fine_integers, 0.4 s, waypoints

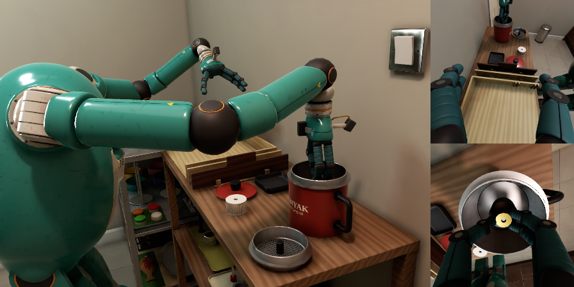R 598 -274 128, 0 0 -100, -19 -98 0, 19, tips 0 -18 145, 12 19 146, -12 17 146. L 520 216 273, 12 -82 -56, -99 -16 2, 126, tips 0 75 145, 12 -74 147, -12 -74 147. Camera 188 -981 479, 22 93 -31, 96 -25 -7
59813,-27415,12816,31252,-2965,55,1879,0,-1779,14472,1151,1917,14622,-1152,1703,14579,51959,21617,27302,17838,-15114,9266,12610,0,7515,14544,1152,-7410,14652,-1151,-7410,14652

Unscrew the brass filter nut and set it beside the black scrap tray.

59696,-27462,12702,29425,10969,5,359,0,-161,13768,1151,466,14119,-1151,544,14179,52008,21606,27233,17853,-15097,9260,12610,0,7515,14544,1151,-7410,14652,-1151,-7410,14652
